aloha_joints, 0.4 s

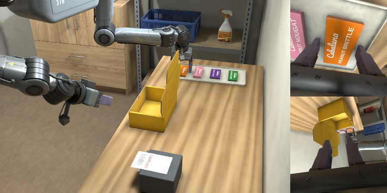R joints 55 79 -90 128 -29 15 41, 312 -158 229, 3 81 -58, -100 2 -1, 33. L joints -16 2 35 102 19 -87 56, 242 537 20, -6 20 -98, -95 -31 0, 77. Torso joints 559. Base. Camera 923 -836 784, -47 71 -52, 84 54 -2
[-0.274, 0.031, 0.608, 1.785, 0.324, -1.516, 0.982, 0.82, 0.955, 1.375, -1.564, 2.231, -0.500, 0.268, 0.711, 0.35, 0.559, 0.000, 0.000, 0.000]

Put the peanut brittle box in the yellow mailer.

[-0.274, 0.032, 0.609, 1.785, 0.324, -1.516, 0.982, 0.76, 0.955, 1.375, -1.563, 2.231, -0.500, 0.269, 0.711, 0.35, 0.559, 0.000, 0.000, 0.000]
